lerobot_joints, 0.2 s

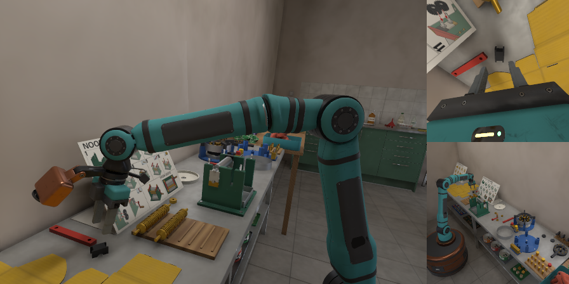R joints -23 13 93 4 63 -46, 761 308 85, 16 13 -98, -91 39 -10, 46. Base. Camera 333 782 455, 28 -94 -21, -95 -30 8
{"j1.pos": -22.7, "j2.pos": 12.8, "j3.pos": 92.6, "j4.pos": 3.9, "j5.pos": 62.7, "j6.pos": -46.1, "grip.pos": 42, "forward.pos": 0.0, "left.pos": 0.0, "turn_left.pos": 0.0}

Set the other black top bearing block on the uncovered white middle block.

{"j1.pos": -21.4, "j2.pos": 12.8, "j3.pos": 93.8, "j4.pos": 8.9, "j5.pos": 61.3, "j6.pos": -37.8, "grip.pos": 42, "forward.pos": 0.0, "left.pos": 0.1, "turn_left.pos": 0.0}
